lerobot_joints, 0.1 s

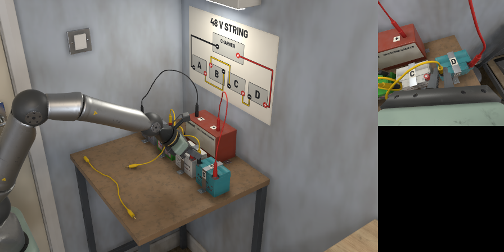R joints 35 24 26 97 -21 16 15, 693 -159 925, 71 -12 -70, -20 -98 -3, 11. Torso joints 332. Camera -4 -1161 1722, 48 73 -49, 83 -56 -1
{"j1.pos": 34.7, "j2.pos": 24.0, "j3.pos": 25.5, "j4.pos": 96.5, "j5.pos": -21.0, "j6.pos": 16.5, "j7.pos": 14.6, "grip.pos": 10, "t1.pos": 332.2}

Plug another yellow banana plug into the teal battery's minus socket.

{"j1.pos": 34.8, "j2.pos": 23.8, "j3.pos": 25.6, "j4.pos": 96.7, "j5.pos": -20.9, "j6.pos": 16.5, "j7.pos": 14.5, "grip.pos": 22, "t1.pos": 332.3}
